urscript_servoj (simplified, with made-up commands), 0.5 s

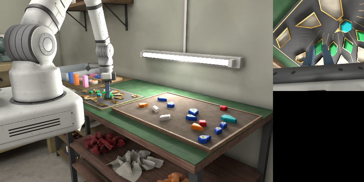R joints -37 42 119 0 19 62, 424 271 31, 0 0 -100, 43 90 0, 18. Torso joints 508. Base. Camera -53 -733 355, 53 81 -27, 83 -55 -3
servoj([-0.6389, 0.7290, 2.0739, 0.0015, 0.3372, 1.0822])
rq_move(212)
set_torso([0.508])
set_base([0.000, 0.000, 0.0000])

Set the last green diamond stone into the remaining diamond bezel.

servoj([-0.6394, 0.7478, 2.0705, -0.0004, 0.3208, 1.0931])
rq_move(178)
